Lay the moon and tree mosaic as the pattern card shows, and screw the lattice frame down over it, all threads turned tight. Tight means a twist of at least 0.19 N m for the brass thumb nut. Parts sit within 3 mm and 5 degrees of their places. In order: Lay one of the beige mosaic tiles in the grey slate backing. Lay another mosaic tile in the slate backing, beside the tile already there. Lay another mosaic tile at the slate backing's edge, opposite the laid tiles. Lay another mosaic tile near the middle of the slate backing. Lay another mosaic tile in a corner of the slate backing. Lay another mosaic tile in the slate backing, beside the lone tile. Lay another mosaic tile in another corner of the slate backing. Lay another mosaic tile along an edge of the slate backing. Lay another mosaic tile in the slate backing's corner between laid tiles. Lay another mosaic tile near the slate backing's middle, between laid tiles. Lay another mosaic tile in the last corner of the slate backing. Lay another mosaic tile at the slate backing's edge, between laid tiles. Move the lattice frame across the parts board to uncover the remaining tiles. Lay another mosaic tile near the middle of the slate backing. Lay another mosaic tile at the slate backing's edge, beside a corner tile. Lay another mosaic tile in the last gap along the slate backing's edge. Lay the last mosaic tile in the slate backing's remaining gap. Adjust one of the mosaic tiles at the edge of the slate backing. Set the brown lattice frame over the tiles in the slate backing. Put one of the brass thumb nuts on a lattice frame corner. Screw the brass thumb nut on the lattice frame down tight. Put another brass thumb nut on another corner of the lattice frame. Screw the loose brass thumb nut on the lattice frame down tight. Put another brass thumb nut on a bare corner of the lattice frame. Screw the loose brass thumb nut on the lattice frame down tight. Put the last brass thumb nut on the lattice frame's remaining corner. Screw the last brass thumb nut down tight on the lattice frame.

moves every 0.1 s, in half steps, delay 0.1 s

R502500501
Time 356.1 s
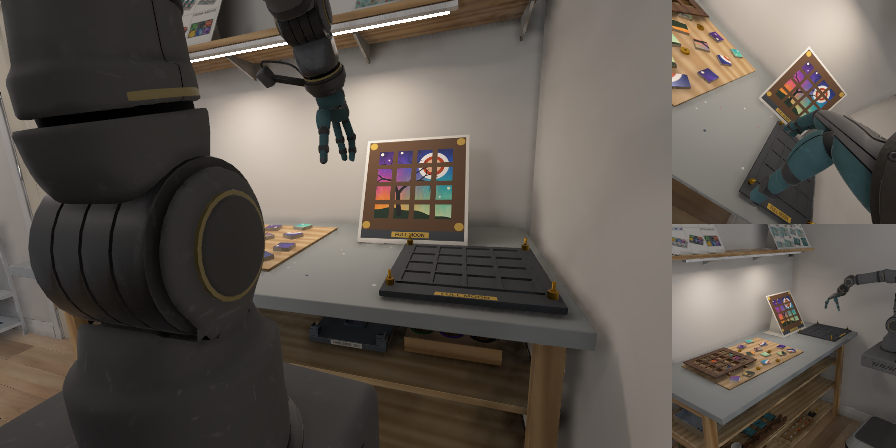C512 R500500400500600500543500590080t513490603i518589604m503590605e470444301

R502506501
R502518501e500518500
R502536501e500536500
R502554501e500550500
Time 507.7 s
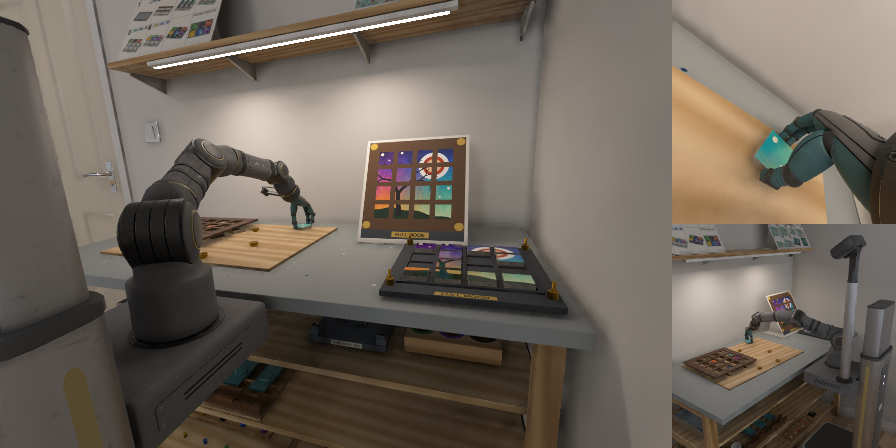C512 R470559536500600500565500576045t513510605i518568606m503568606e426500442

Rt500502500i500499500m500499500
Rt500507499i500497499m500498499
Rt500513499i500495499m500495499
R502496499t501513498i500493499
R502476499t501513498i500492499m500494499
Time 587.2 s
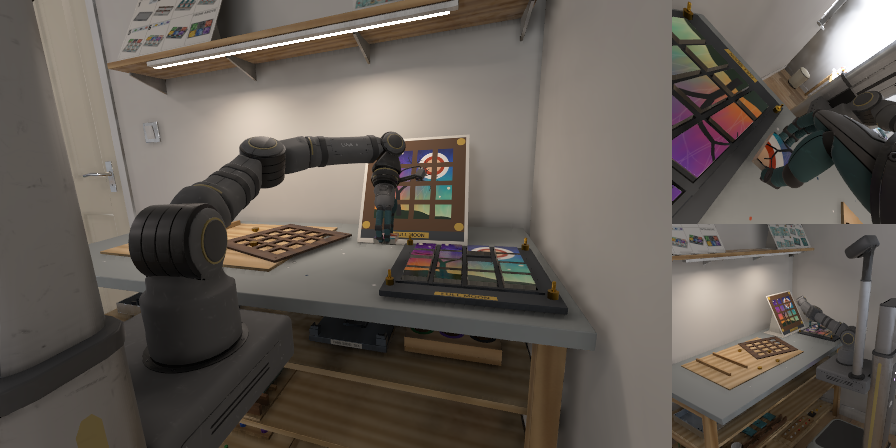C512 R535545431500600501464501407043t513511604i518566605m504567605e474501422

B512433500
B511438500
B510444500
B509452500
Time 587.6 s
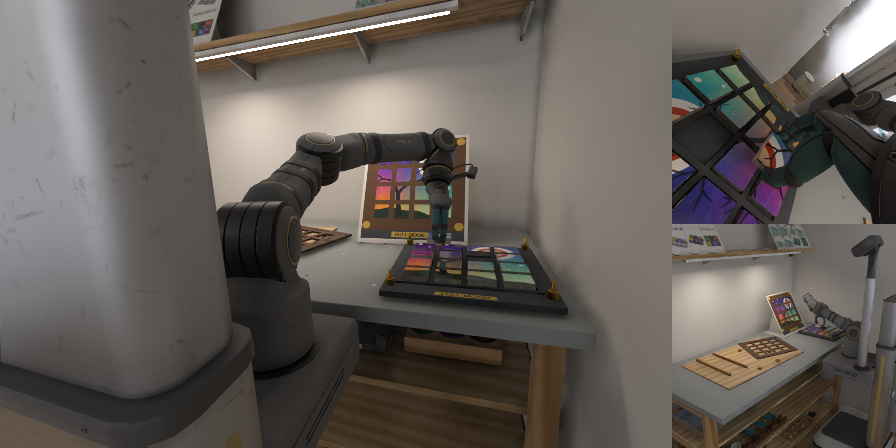C512 R561545425500600501464501407043t513511604i518566605m504567605e500501416

B507462500
B505472500
B503483500
hold
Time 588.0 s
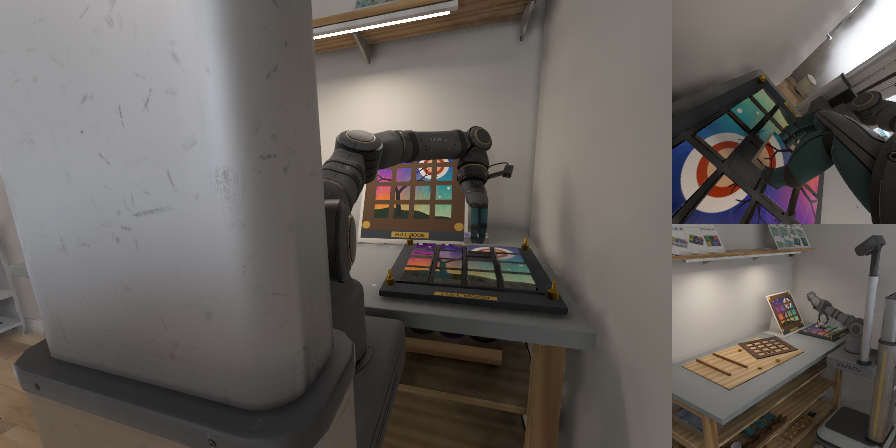C512 R577545422500600501464501407043t513511604i518566605m504567605e513501414

hold
hold
hold
hold
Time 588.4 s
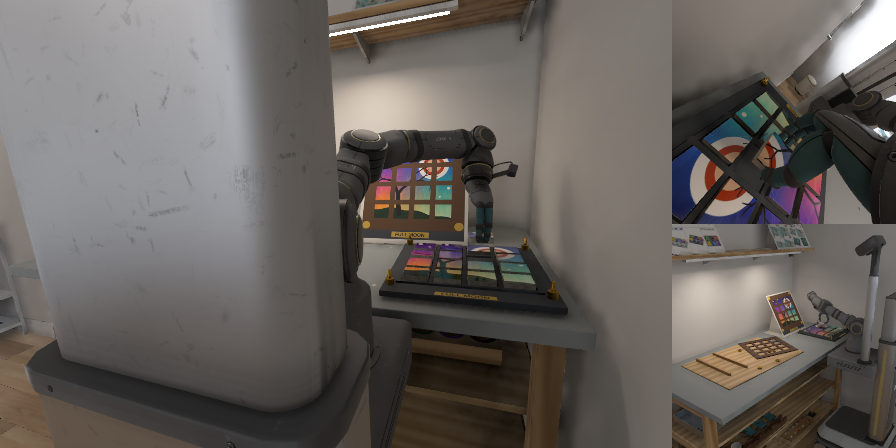C512 R577545422500600501464501407043t513511604i518566605m504567605e513501414

R499518502
R501536504
R501550504
R501550502500502500500
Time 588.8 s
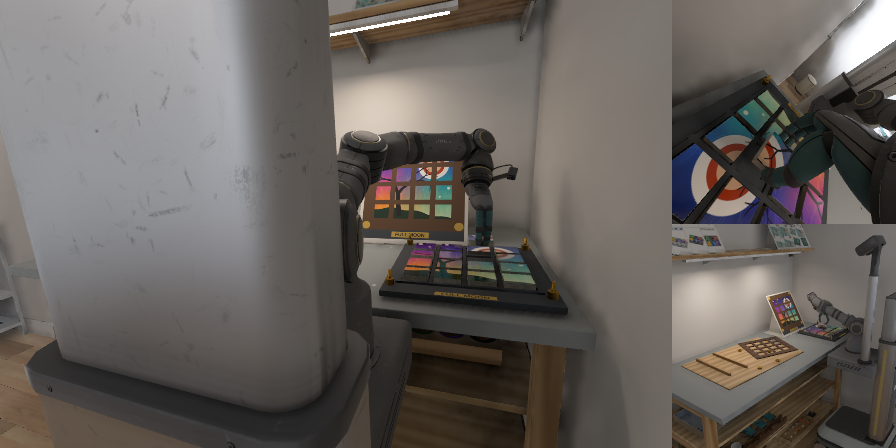C512 R577550423500600500464500407043t513511604i518566605m504567605e513503415

R500544500
R500534500
R500518500
hold
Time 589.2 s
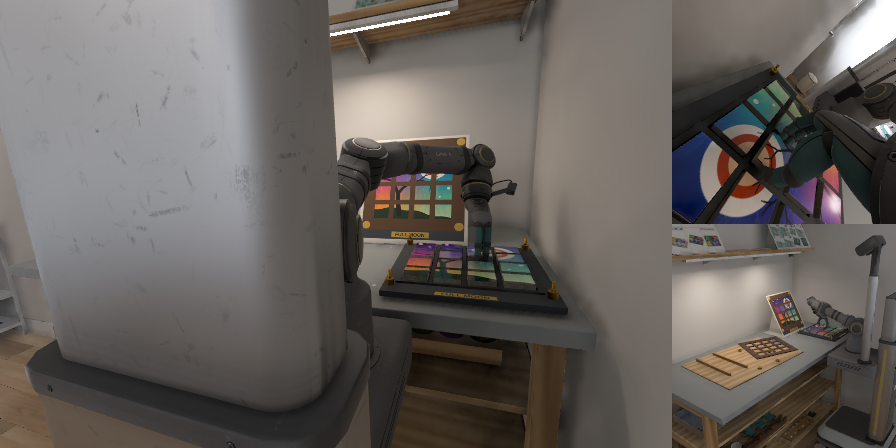C512 R577557423500600500463500407043t513511604i518566605m504566605e513505415

Rt499513499i499492499
hold
hold
Rt500507500i500496500m500497500
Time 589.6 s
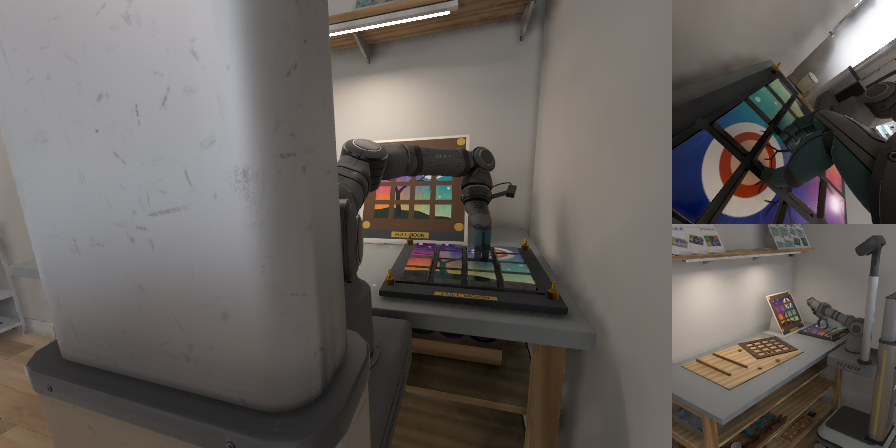C512 R577557423500600500463500407043t512510605i517566605m504566605e513505415

Rt501500500i501500500m500501500
Rt501499500i500501500
Rt501499500i500502500m500502500
Rt500498500i500502500m500503500
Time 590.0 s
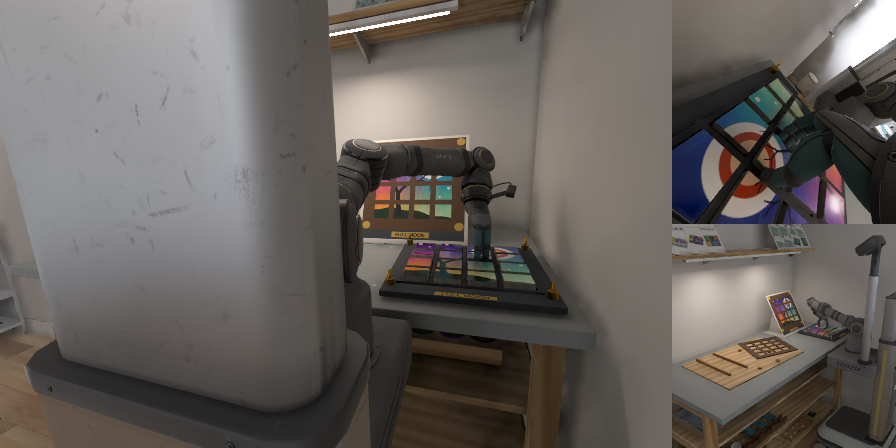C512 R577557423500600500463500407045t513509605i518567605m504566605e513505415

Ri500502500m500503500
Rt500497500m500504500
hold
Rt501496500
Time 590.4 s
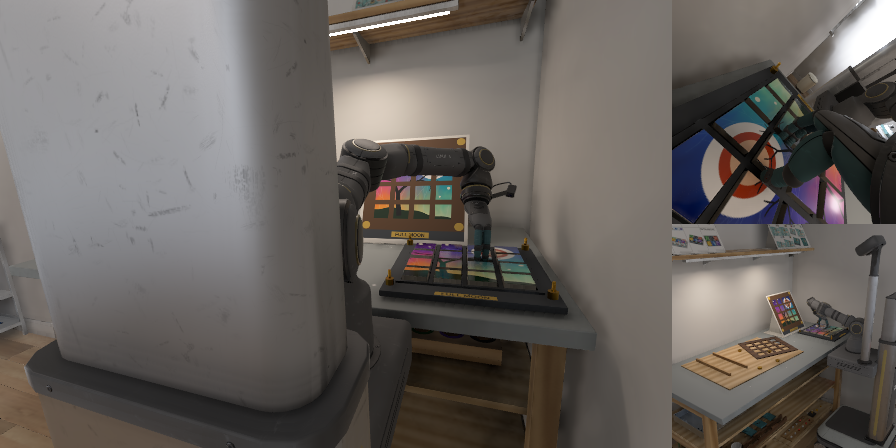C512 R577557423500600500463500407046t512509605i518569605m504567605e513505415

Rm500504501
Rt501495499m500505501
R500498500
R500484500t501494500m500506501
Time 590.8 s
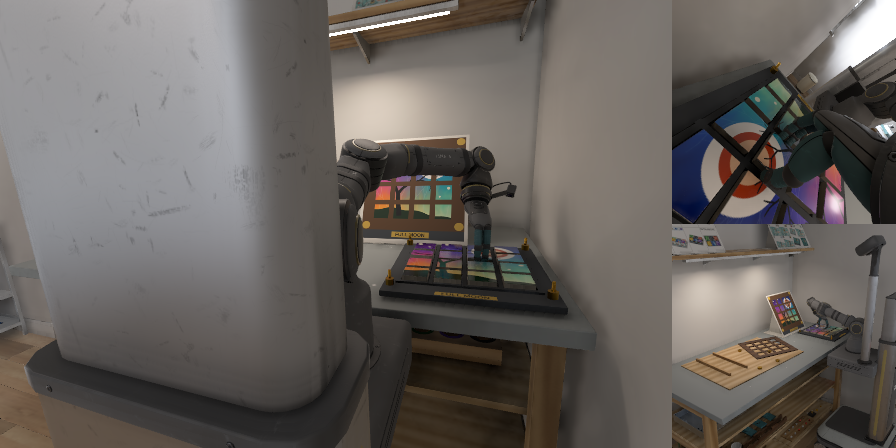C512 R576557423500600500463500407047t513509604i518569605m504568605e513505415

R501462498t501494500
R487452503500486500500t501494500
R461458508500466500500t500497500m500501500
R430474514500434500500t499503500i500501500m500498499
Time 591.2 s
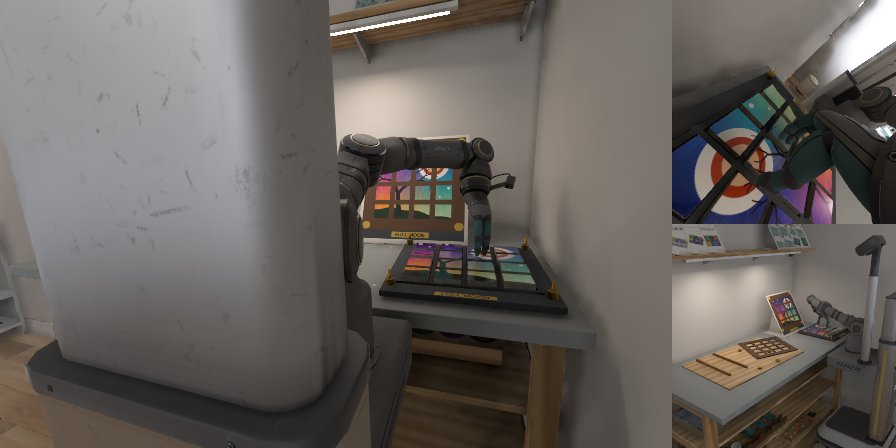C512 R574550424500600501470501404055t514503604i518569605m504573606e509501415

R410486517498404499500e339452492
R410494519498384499500t499504500m500498500e328448470
R419498524498374499500
R431500527498372499500t500502500m500499500
